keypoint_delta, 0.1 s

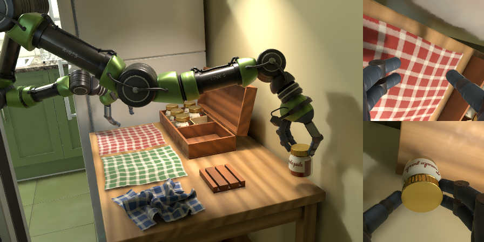R 292 406 894, 16 98 11, -60 0 80, 43, tips 0 -33 144, 12 27 146, -12 27 146. L -270 456 1414, 34 91 23, 75 -41 52, 59, tips 0 39 145, 12 -37 147, -12 -37 147. Base. Camera 522, -2 33 94, 100 7 0

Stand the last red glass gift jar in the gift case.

R489469512492499513508499488t500531490i500475492m500476492 L500500500503498503496502498t500500500i500500500m500500500 B500500500
